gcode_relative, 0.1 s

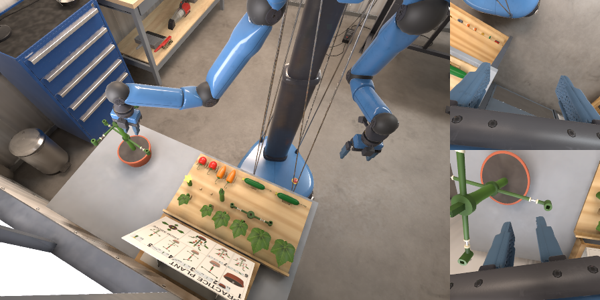R 294 -698 323, 0 -14 -99, 8 99 -14, 33. L 275 216 244, 0 0 -100, 0 100 0, 94. Base. Camera 813 -246 1158, -49 -7 -87, -11 99 -2

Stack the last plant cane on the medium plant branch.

T1 G91 G1 X2.9 Y19.3 Z-12.0 A0.3 B0.5 C4.2 S25.8
